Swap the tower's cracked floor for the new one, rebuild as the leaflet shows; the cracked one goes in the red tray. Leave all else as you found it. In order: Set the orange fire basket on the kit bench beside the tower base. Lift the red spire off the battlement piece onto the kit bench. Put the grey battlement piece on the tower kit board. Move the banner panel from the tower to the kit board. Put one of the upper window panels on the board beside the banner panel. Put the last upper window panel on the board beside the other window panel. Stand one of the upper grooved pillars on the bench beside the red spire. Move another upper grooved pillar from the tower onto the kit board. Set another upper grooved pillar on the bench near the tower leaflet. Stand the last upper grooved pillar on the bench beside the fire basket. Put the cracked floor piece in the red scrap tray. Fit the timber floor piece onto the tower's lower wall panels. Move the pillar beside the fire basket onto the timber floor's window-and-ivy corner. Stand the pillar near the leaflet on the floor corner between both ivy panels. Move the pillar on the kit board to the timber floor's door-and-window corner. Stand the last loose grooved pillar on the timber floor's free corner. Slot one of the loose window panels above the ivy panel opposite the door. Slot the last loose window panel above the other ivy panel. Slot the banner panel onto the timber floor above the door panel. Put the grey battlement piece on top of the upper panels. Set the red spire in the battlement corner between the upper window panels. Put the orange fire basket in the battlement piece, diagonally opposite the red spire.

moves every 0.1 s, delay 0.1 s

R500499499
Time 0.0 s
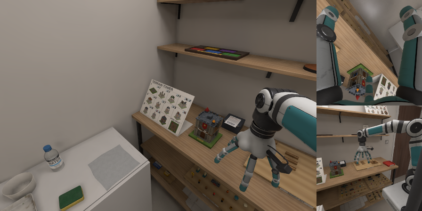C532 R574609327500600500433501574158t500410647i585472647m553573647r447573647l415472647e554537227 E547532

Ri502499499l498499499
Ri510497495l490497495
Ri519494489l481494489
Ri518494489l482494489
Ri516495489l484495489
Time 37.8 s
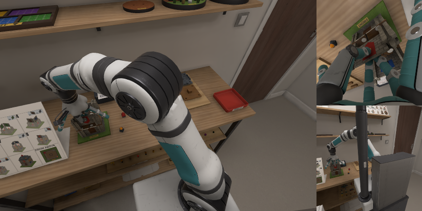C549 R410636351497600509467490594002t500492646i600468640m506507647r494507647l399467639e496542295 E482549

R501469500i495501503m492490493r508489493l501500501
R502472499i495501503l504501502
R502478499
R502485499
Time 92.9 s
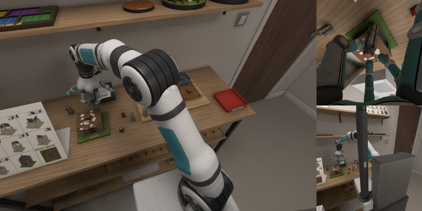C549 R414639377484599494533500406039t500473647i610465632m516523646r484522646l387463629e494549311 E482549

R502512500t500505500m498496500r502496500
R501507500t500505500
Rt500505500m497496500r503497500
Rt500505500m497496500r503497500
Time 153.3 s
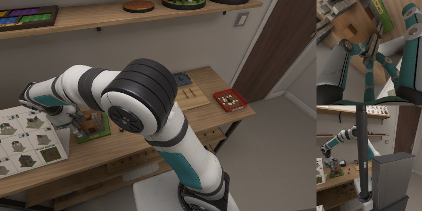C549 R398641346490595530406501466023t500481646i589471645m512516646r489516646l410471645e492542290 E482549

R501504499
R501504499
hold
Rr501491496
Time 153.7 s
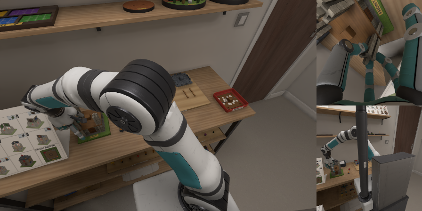C549 R398642346490595530406501466023t500481646i589471645m512516646r489516646l410471645e491543291 E482549

hold
hold
Rt500507497m498494498r501495498
R501498500t500502499m500499499r500499499
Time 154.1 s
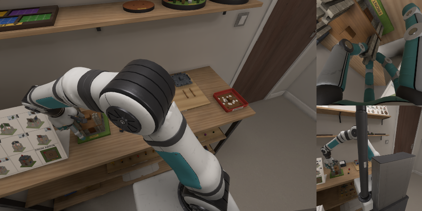C549 R398642346490595530406501466023t500481646i589471645m511516646r489516646l410471645e491543291 E482549

Rt500499500m500501500r500501500
Rm501501500
Rt500499499r499501500
Rm501501500
Rt500497500m503503500r497503500
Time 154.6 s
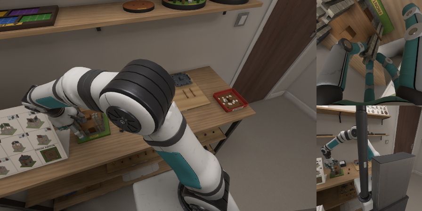C549 R398642346490595530406501466026t500479646i589471645m512518646r489517646l410471645e491543291 E482549

R502497499t500494500i510497495m504505500r496505500l490497495
R502490499i513496492l487496492
R501483499i516495490r497503500l484495490
R501481499i513496491m501501500l486495490
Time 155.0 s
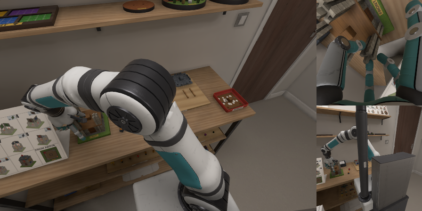C549 R398640346490595530406501466037t500473646i598468640m516522646r485521646l401468640e492542290 E482549

R501484499i510497493l489496492
R501488500i508497494l493498494
R501490500
R503491500l499500499
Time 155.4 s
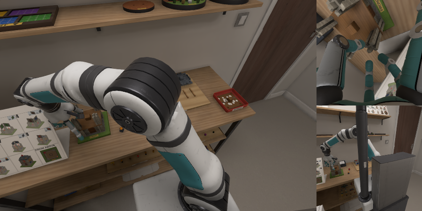C549 R398634346490595530406501466039t500473646i611464631m516522646r484522646l389464631e494541290 E482549

R504490501500501501500i502499498l496499496
R507490504499503502500l496499496
R511490507499505502500t500501500i502500498m499499500r501499500l497499497
R518491513498508503500t500505500i501500499m497496500r503496500
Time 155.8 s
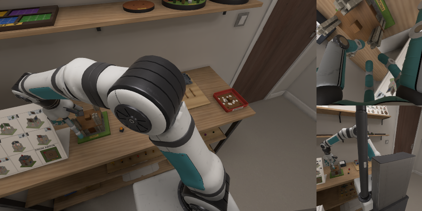C549 R400630348489595529405499469039t500473646i612463630m516522646r484522646l390464631e496540290 E482549

R525492519496512505500t500508500m495494500r505494500
R534497526494517506500t500504500m498496500r502496500
R541501532493522507500t500504500m497496500r503496500
R547508537492526507500t500501500m500499500r500499500
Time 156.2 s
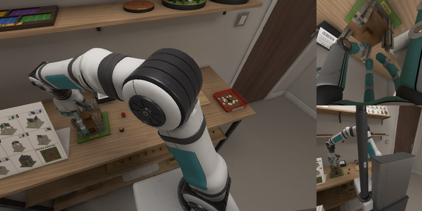C549 R412629357488596525401490490027t500479646i611464631m513518646r487518646l390464632e504537291 E482549

R550511540492527508500t500504499i501500499m498498499r502498499l498499498
R551515542492527508500t500501500i502499498m499499500r501499500
R551516542492528507500
R551517542491528506500t500503498i501500499m498497498r502497498l499500499
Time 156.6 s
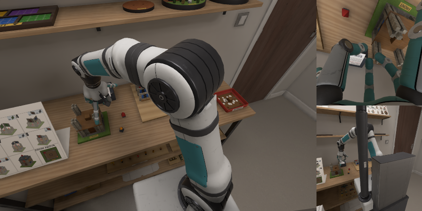C549 R433634374485597518407480532023t500481646i611464631m511516646r489516646l390464631e510536297 E482549

R550518542491527505500t500500501i501500499m500499500r500499500l498499498
R551519542491527505500t500501500m499499500r501499500
R550519541491528505500t500504499i500500499m498497499r502497499l499500499
R549518540491528504500t500500501i502499498m500500501r500500501l498500498
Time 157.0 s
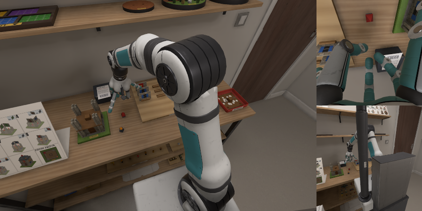C549 R454643392483598511430480569020t500482646i611464631m511515646r489515646l389464631e514539308 E482549

R546518537491526503500t500501500m500499500r500499500
R540516533493521503500t500498501i503499497m501501501r499501501l496499497
R534514527494517502500i503499497
R525511519496512501500l497499497
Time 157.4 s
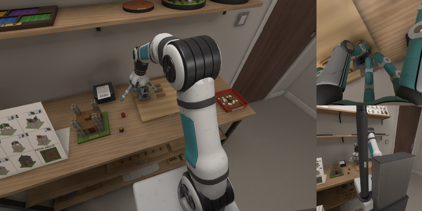C549 R474651409481598504463489592019t500483646i611464631m510514646r490514646l388464630e517545319 E482549

R516510512498508501500i503499497l499499499
R508506505499504500500
hold
R501498500
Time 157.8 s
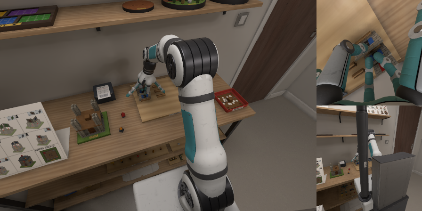C550 R478654412480598503470491595019t500483646i611464631m510514646r489514646l387463629e518547323 E482549

hold
R501500500
R501508500499500500500
R500515500t500501500i501500499m499499500r501499500
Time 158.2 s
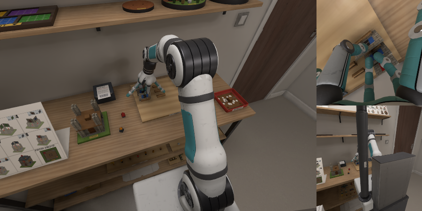C549 R478655412481598503470491595019t500483646i612464630m510514646r489514646l387463629e517548324 E482549

R500515500499500500500t500505500m497497500r503497500
R501509500499499500500
R501503500t500505500m497496500r503496500
Rt500505500m497496500r503496500
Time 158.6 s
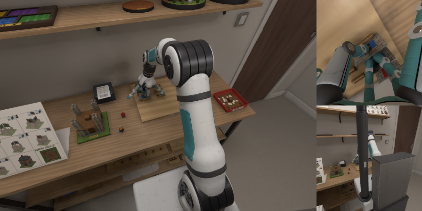C550 R478660413481598501469493595012t500487647i610464632m508512647r492512646l387463629e517550326 E482549

Rt500505500m497496500r503496500
Rt500505500m497496500r503496500
Rt500501500m496495500r504495500
Rt500503498m498497498r502497498
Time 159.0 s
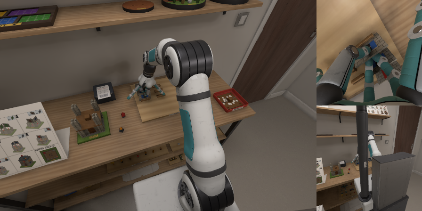C549 R478660413481598501469493595005t500491647i610464632m507509648r493509648l387463629e517550326 E482549

Rt500507495i500500499m496495495r504495495l502501502
R501500499t500511493i497501502m494492493r506493493l506502505
Rt500511493i494502505m493492493r507492493l507503506
Rt500510494i495502504l506502505
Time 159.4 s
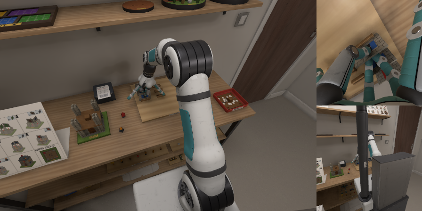C549 R478660412481598501469493595003t500492646i606466635m506508647r494508647l391464632e517550326 E482549

R501495499i497501503l506502505
R501490499i498500501l506502505
R501487499l506502504
R501488500i498500501l506502504
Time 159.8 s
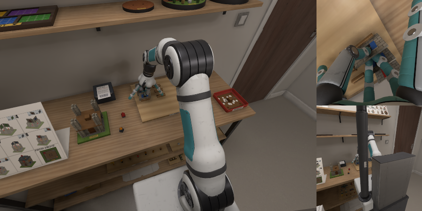C549 R478658412481598501469493595003t500492646i600467640m506508647r494508646l397467638e517549325 E482549

R500490500i496501503
R499492499i495502503l506502503
R496492498i497501502
R492492497i500500499l505501502
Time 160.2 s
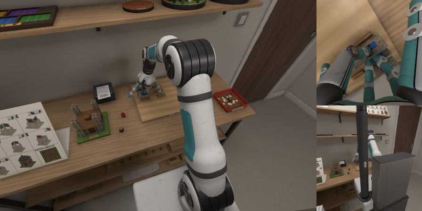C549 R477654412481598501469493595002t500492646i596469642m506508647r494508646l404469642e517548324 E482549

R486492495i499500500l505502502
R479490493500501500500
R469487491i496502502l503501502
R460484489
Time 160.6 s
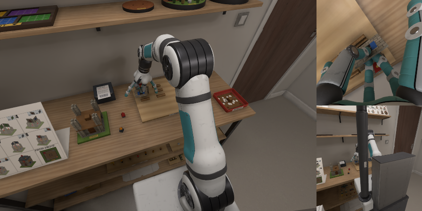C549 R469651410481598501470493595002t500492646i595469642m506508647r494508646l410471644e514548322 E482549

R451482486i496502502
R445480483501500501500i496501502
R443480481
R445480481
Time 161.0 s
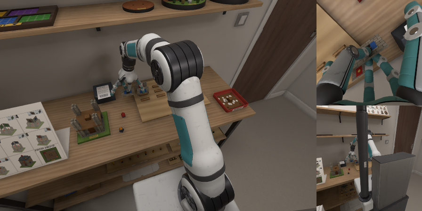C549 R447643404481598502470492595002t500492646i591471645m506508647r494508646l411471645e506548318 E482549

R447482480
R449483479501499501500
R449482475
R449481471
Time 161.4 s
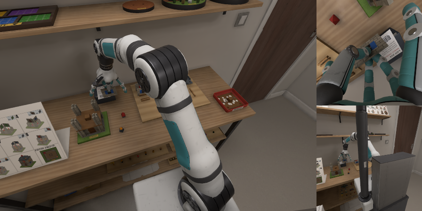C549 R424636396481598503469491595002t500492646i589471645m506508647r494508646l411471645e497550316 E482549

R454481470
R464481470501499501500
R475483472
R485485474
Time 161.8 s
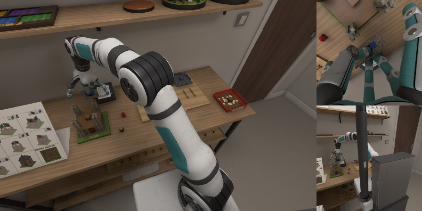C549 R405628383480598504469490594002t500492646i589471645m506508646r494508646l411471645e492551311 E482549

R494489477
R500495479
R502499485
R502499493
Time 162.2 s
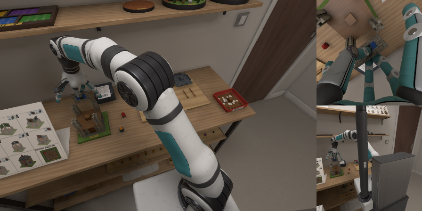C549 R402625374480598504469489594002t500492646i589471645m506508646r494508646l411471645e493548307 E482549

hold
hold
R501499500499500499500
R500501500497500499500
